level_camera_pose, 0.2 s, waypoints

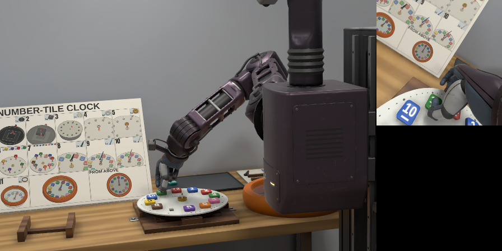R -97 452 1613, -25 97 -6, -23 0 97, 18, tips 14 18 91, 14 61 91, 6 36 61, -8 34 53, -18 33 47. Base. Camera 1276, -1 17 99, 100 4 0
R476613653475597494477500597018t500500500i500500500m500500500r500500500l500500500 B500500500

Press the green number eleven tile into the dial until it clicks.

R476615653475597494477500597018t500501500m500500501r500500502l501499501
